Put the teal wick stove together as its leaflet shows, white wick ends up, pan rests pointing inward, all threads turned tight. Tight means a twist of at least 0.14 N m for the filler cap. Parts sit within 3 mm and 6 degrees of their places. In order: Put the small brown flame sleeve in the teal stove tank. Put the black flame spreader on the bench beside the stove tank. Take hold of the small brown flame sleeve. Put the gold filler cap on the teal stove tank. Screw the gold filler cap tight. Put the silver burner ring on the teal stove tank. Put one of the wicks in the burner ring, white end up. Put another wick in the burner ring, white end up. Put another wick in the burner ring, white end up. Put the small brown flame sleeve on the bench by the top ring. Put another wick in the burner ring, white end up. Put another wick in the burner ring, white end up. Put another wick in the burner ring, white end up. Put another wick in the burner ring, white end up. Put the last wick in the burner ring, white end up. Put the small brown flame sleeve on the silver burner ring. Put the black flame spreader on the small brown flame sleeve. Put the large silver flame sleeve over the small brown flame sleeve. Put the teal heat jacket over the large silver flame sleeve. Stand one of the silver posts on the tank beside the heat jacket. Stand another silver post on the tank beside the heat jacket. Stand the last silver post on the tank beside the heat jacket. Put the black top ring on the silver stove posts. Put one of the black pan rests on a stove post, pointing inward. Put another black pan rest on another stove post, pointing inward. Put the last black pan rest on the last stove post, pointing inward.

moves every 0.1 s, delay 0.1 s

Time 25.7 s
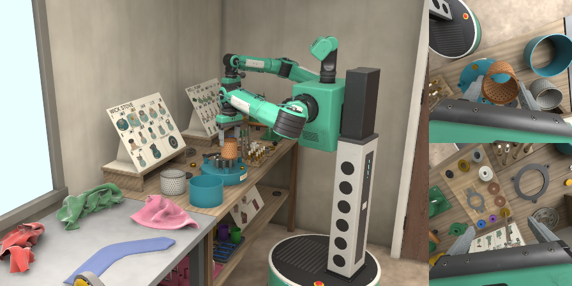C518 R520636846500600500437500422110e600598898 L517654711501600499419500441068e568610639

B483523573
B482524576
B482523576
B483522574
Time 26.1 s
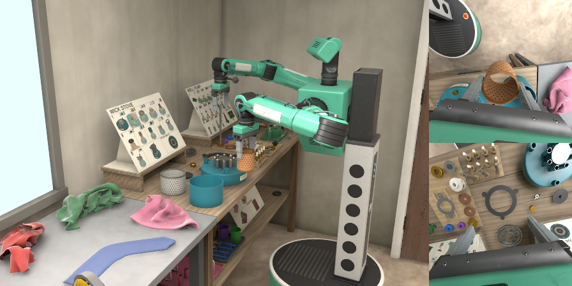C518 R506636804500600500456500410110e573598873 L534654672501600500434500425068e598611614

B485521569
B486520563
B488517555
B490514545
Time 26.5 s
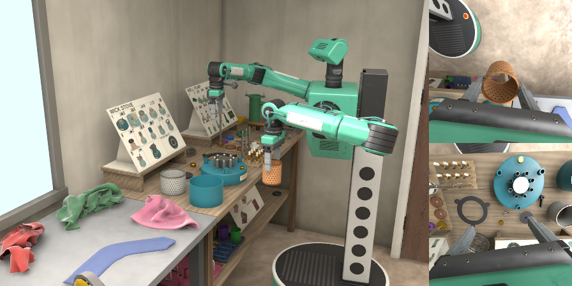C518 R503636764500600500475500403110e553598845 L556654641501600500451500413068e632611596

B492510534
B495507521
B498503510
hold
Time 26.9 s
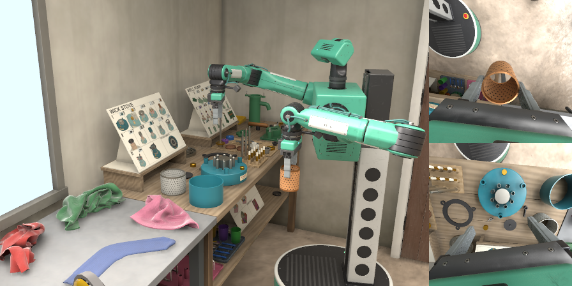C518 R504636747500600501484500401110e546598829 L568654628501600500459500409068e651611590

hold
hold
hold
hold
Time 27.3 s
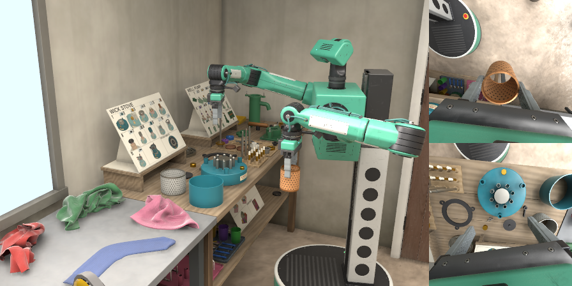C518 R503636747500600500484500401110e545598828 L568654629501600500459500409068e651610590

hold
hold
R497505507500501501494
R492513512501502503484
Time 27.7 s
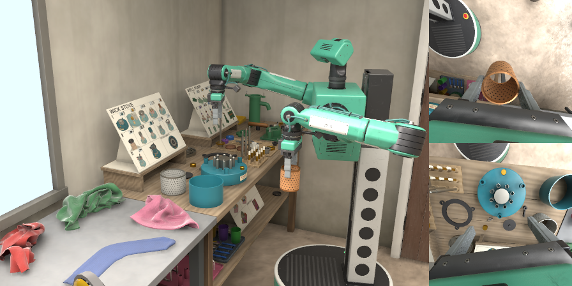C518 R503636747500600500484500401110e545598828 L568654628501600500459500409068e652611590

R487527518501502504500
R484539522501502504490
R482546524501503504500
R482547524501503505489
